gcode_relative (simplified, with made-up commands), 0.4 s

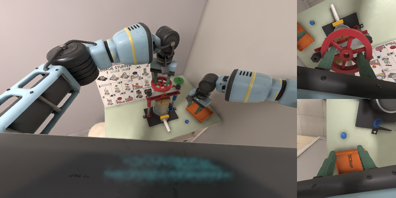R 452 -259 171, 0 0 -100, 77 64 0, 50. L 485 -44 341, 0 -1 -100, 24 97 -1, 50. Base. Camera 85 3 688, 64 3 -77, 5 -100 0

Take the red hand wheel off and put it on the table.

T1 G91 G1 X24.7 Y26.5 Z80.4 A0.1 B0.1 C-16.7 S50.3
T2 G91 G1 X-68.3 Y63.3 Z-27.5 A-0.2 B0.0 C-8.5 S46.2
